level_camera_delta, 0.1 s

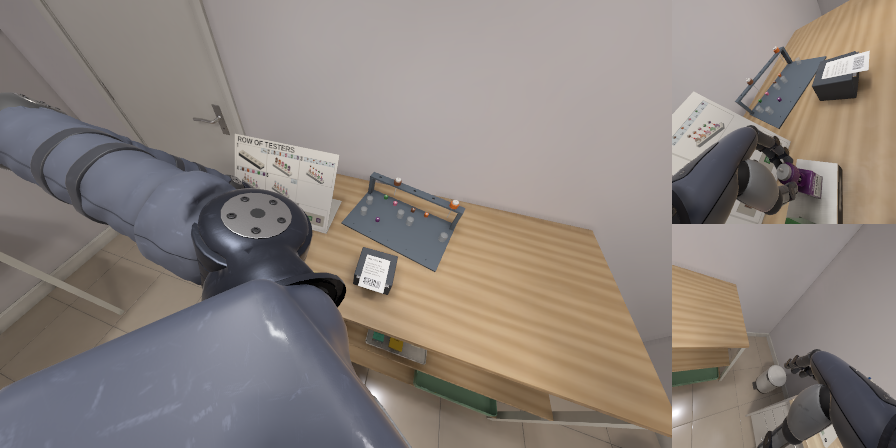R 469 199 -326, 0 100 0, 89 0 46, 96, tips 15 -12 123, 21 106 124, 4 106 125, -13 107 122, -28 104 102. L -163 583 459, 3 100 -2, -90 2 -43, 20, tips 15 -29 124, 24 -64 125, 6 -64 125, -10 -43 56, -22 -42 51. Base. Head 63 51. Camera 725, 0 77 63, 100 0 0

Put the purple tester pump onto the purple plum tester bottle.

R500500500 L500515500500500500485t503479493i498512496m500509497r500500500l501501501 B500500500 E499500
